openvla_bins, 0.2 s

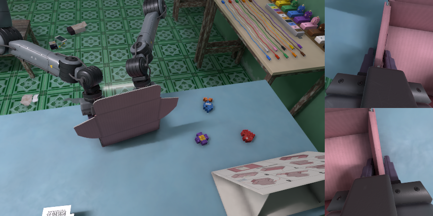R -260 77 833, -1 90 43, -90 18 -40, 27. L -41 15 898, 27 82 50, -91 38 -13, 26. Base. Camera 748, 6 -61 -79

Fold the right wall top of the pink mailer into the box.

128 126 124 128 126 128 63 128 128 128 128 128 128 71 128 128 128
